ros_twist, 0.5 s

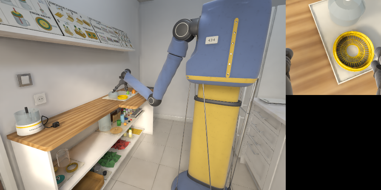R -96 -1015 977, -8 -53 -84, -98 20 -3, 152, tips 0 -92 177, 15 91 178, -15 90 178. Base. Camera 1051 51 1328, -81 -52 -26, -54 84 0

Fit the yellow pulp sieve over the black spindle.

twist: {linear: {x: -0.126, y: -0.001, z: -0.028}, angular: {x: 0.12, y: -0.06, z: -0.16}}
gripper: {position: 0.152}
thumb: {thumb_x: 0.000, thumb_y: 0.000, thumb_z: 0.000}
index: {index_x: 0.000, index_y: 0.000, index_z: 0.000}
middle: {middle_x: 0.000, middle_y: 0.000, middle_z: 0.000}
cmd_vel: {linear: {x: 0.000, y: 0.000}, angular: {z: 0.000}}
